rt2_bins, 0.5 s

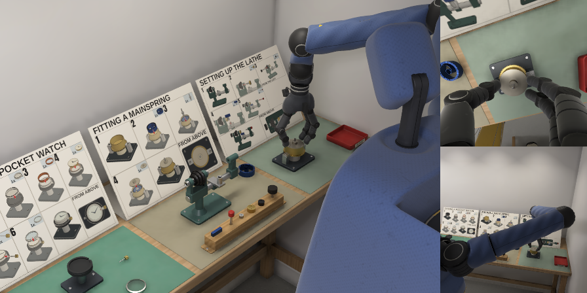R 781 -467 88, 0 1 -100, -22 -97 -1, 49, tips 0 -37 177, 15 35 178, -15 35 178. Base. Camera -581 976 1269, 66 -54 -52, -63 -77 0

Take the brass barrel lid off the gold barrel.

0 128 128 128 128 128 128 218 128 139 125 128 120 126 128 121 126 128 128 128
